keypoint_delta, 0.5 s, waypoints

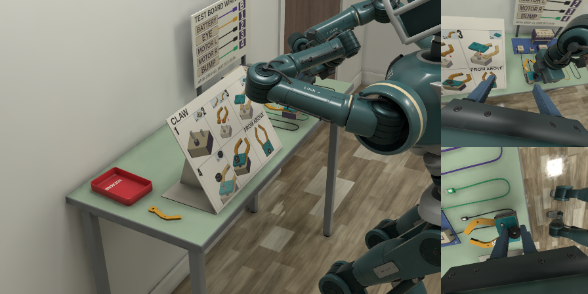R 231 893 1817, 0 100 0, 87 0 -49, 25. L 225 735 1664, -50 69 52, 75 4 66, 80. Base. Camera 999, -2 50 86, 100 3 0

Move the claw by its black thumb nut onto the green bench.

R474538454519499486477500512 L572597560454489495481486469 B500500500
